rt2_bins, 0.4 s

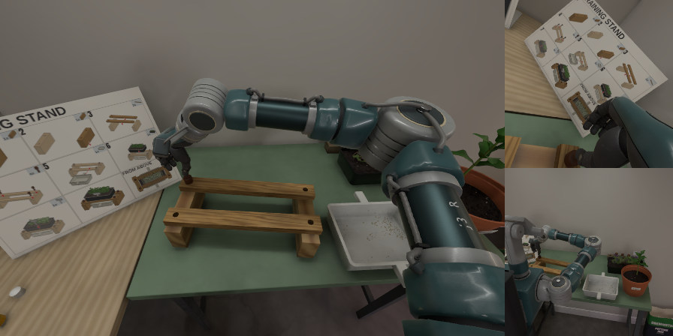R 508 167 135, 6 6 -100, 46 88 8, 30, tips 15 24 125, 21 69 125, 3 70 126, -13 70 121, -28 72 109. Base. Head -3 43. Camera 136 -6 475, 73 -4 -68, -5 -100 0

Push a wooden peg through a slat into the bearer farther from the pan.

0 128 128 126 128 128 128 175 128 128 128 128 128 128 128 128 128 128 128 128 128 128 128 128 128 128 128 128
